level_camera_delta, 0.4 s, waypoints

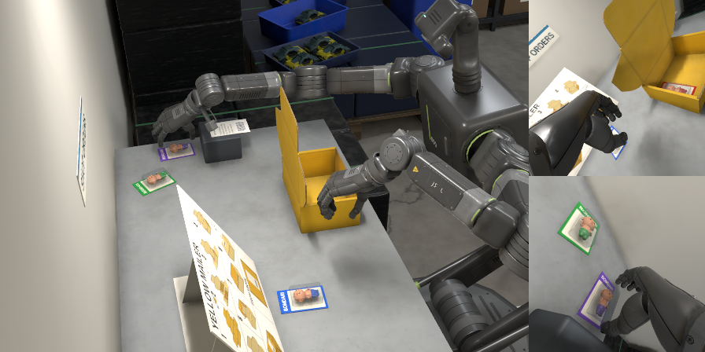R -309 1040 1674, -12 90 42, -96 0 -27, 80, tips 15 0 125, 21 95 125, 4 95 125, -13 96 122, -27 96 106. L 130 917 1151, -9 100 3, 94 9 -34, 30, tips 15 -25 124, 21 -69 125, 4 -70 125, -12 -70 122, -27 -72 109. Base. Camera 1085, -3 58 82, 100 5 0

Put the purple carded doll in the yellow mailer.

R500524499500500500498t500500500i500498500m500498500r500498500l500499501 L500500500500500500499t500500500i500500500m500500500r500499500l500500500 B500500500
